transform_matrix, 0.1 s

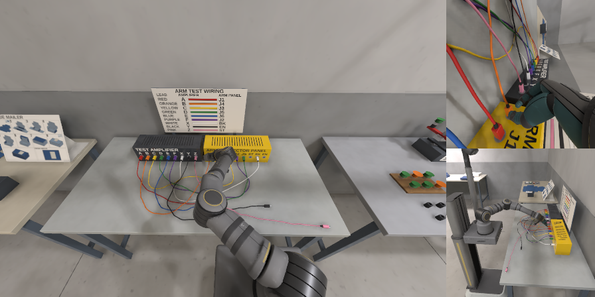R 630 251 79, 63 -1 -78, 2 100 0, 5, tips 16 26 104, 13 51 104, 6 37 53. Base. Camera 22 162 760, 71 2 -70, 3 -100 0
matrix: -0.779 0.020 0.627 0.630 0.016 1.000 -0.012 0.251 -0.627 0.001 -0.779 0.079; gripper: 0.005; thumb: 0.016 0.026 0.104; index: 0.013 0.051 0.104; middle: 0.006 0.037 0.053
base: 0.000 0.000 0.000

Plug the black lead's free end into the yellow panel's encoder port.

matrix: -0.751 0.236 0.616 0.590 0.183 0.972 -0.149 0.212 -0.634 0.001 -0.773 0.083; gripper: 0.012; thumb: 0.014 0.021 0.105; index: 0.012 0.057 0.105; middle: 0.006 0.036 0.056
